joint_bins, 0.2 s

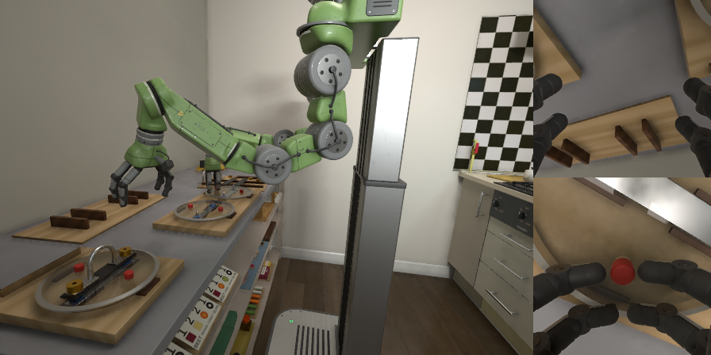R joints -10 -10 77 34 45 -126 -65, 521 -117 40, 0 0 -100, -50 86 0, 22, tips 18 -19 130, 18 19 130, -18 11 130, -18 -11 130. L joints 26 -11 67 70 74 -145 -73, 518 337 150, 32 -13 -94, 39 92 0, 96, tips 18 56 146, 18 -56 146, -18 -55 147, -18 56 147. Torso joints 700. Base. Camera 71 898 344, 20 -96 -22, -98 -21 3

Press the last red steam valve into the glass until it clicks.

128 128 128 128 128 128 128 52 128 129 128 128 127 128 128 130 128 128 126 128 128 128 128 128 128 128 128 194 128 128 128 128 128 128 128 128 128 128 128 128 128 128 128 128
